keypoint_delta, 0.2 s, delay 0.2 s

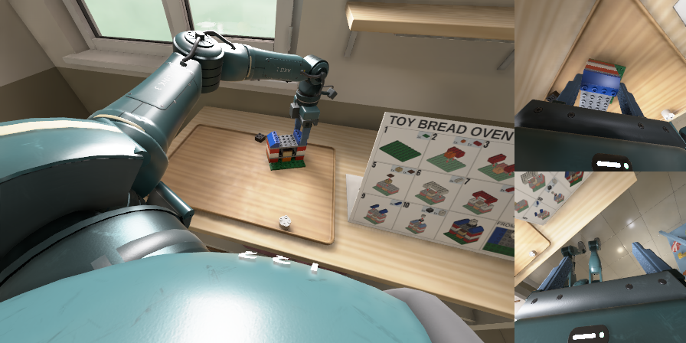R 438 166 34, 0 100 0, 77 0 -64, 110. L 148 395 530, 0 100 -1, 14 -1 -99, 63. Base. Head 40 48. Camera 496, 0 74 67, 100 0 0

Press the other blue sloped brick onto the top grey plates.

R501501502499499500499499500 L500508501497500506499501490 B500500500
